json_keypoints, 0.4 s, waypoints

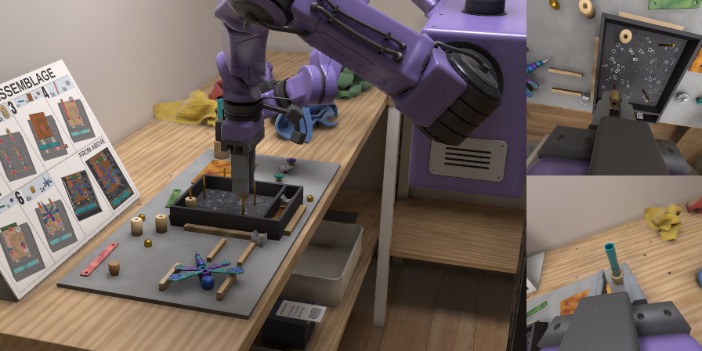R 540 -236 110, 86 -21 -46, -24 -97 0, 32. L 422 78 89, 0 0 -100, 1 -100 0, 19. Base. Camera 11 1278 597, 28 -89 -36, -95 -30 1
{"right": {"points": [437.2, -210.1, 165.3, 546.6, -210.7, 109.5, 534.0, -261.1, 109.6]}, "left": {"points": [422.3, 78.1, 208.8, 422.0, 58.8, 88.7, 421.6, 97.7, 88.8]}, "base": [0.0, 0.0, 0.000]}

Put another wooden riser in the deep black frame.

{"right": {"points": [437.2, -210.2, 165.3, 546.6, -210.8, 109.5, 534.0, -261.2, 109.6]}, "left": {"points": [422.5, 77.7, 170.5, 422.3, 60.8, 50.5, 421.9, 94.7, 50.5]}}
